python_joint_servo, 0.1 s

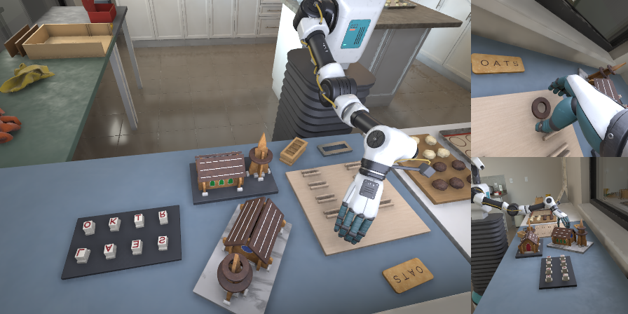R joints 63 -1 39 -25 -69 42, 726 -280 49, 2 -1 -100, 78 -62 2, 80, tips 15 -1 125, 21 95 126, 4 94 125, -12 95 122, -28 96 107. Torso joints 304. Base. Camera 998 -679 624, -69 17 -70, 20 98 4
arm.servo_j([1.107, -0.025, 0.688, -0.445, -1.212, 0.738])
arm.gripper.move(0.080)
arm.move_thumb(0.015, -0.001, 0.125)
arm.move_index(0.021, 0.095, 0.126)
arm.move_middle(0.004, 0.094, 0.125)
arm.move_ring(-0.012, 0.095, 0.122)
arm.move_little(-0.028, 0.096, 0.107)
torso.move(0.304)
base.move(0.000, 0.000, 0.000)

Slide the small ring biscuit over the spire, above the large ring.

arm.servo_j([1.103, -0.024, 0.695, -0.444, -1.216, 0.735])
arm.move_thumb(0.015, 0.000, 0.125)
arm.move_little(-0.028, 0.096, 0.106)
